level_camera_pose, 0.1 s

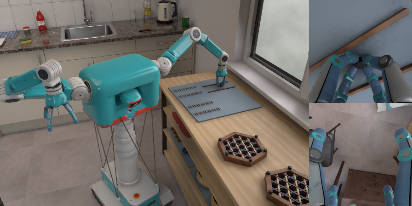R -401 630 956, 0 100 0, 95 0 -32, 126, tips 0 -73 123, 72 0 123, 0 72 123, -72 0 123. L 457 951 1848, 1 100 -1, 84 -1 54, 13, tips 0 12 124, 13 0 124, 0 -14 124, -13 0 124. Base. Camera 974, -1 51 86, 100 3 0
R400658489500600500595500468126t500500500i500500500m500500500r500500500 L614738712501600499584499554013t500500500i500500500m500500500r500500500 B500500500

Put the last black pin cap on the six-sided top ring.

L614738712501600499584499554000t500492494i487500491m500514491r514500491
